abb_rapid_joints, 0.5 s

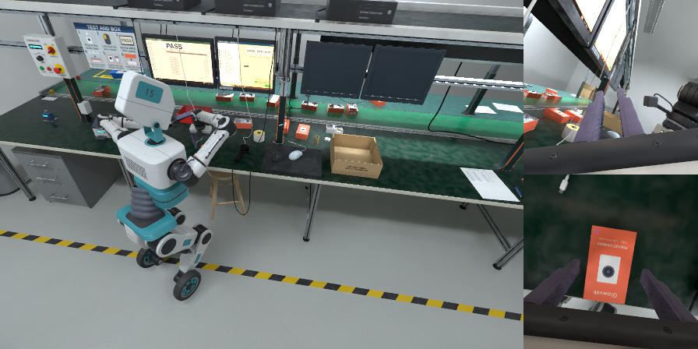R joints 119 6 -105 93 -70 72 -127, 432 58 838, 15 8 -98, 49 -87 0, 105. L joints 94 86 -111 127 74 35 39, 491 200 1013, 66 -66 36, -73 -45 51, 22. Torso joints 176. Base. Camera -549 -1086 1838, 63 44 -64, 59 -81 3
T_ROB_R: MoveAbsJ [118.6,5.7,-105.1,92.9,-69.8,71.8,-126.6], vmax, fine, tool0;
T_ROB_R: g_MoveTo 105.3;
T_ROB_L: MoveAbsJ [94.4,86.0,-111.4,126.5,74.4,34.9,39.0], vmax, fine, tool0;
T_ROB_L: g_MoveTo 22.2;
Set_torso [176.5];
Set_base [0.0,0.0,0.0];

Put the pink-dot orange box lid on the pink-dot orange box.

T_ROB_R: MoveAbsJ [124.9,12.5,-100.7,92.5,-63.5,80.2,-132.5], vmax, fine, tool0;
T_ROB_L: MoveAbsJ [94.4,86.0,-111.4,126.5,74.5,34.8,39.1], vmax, fine, tool0;
